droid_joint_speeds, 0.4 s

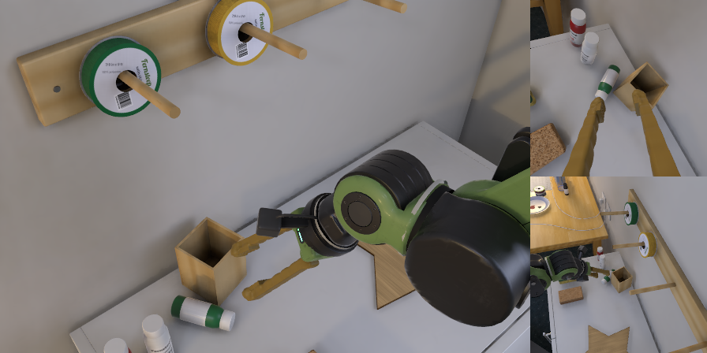R joints -55 23 149 12 55 110, 397 579 137, 18 57 -80, 81 37 45, 42. Torso joints 255. Camera -30 502 732, 71 9 -70, 11 -99 -1

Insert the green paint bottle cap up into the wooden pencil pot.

[0.03, 0.06, 0.11, 0.12, 0.02, 0.59, 0.56, 0.000]
